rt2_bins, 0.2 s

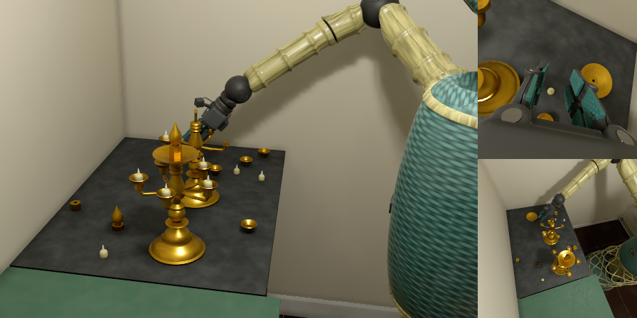R 880 -311 121, 57 28 -77, 43 -90 -1, 40. Camera 98 1031 772, 38 -83 -42, -90 -43 3

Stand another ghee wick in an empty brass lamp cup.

0 123 124 107 128 128 135 165
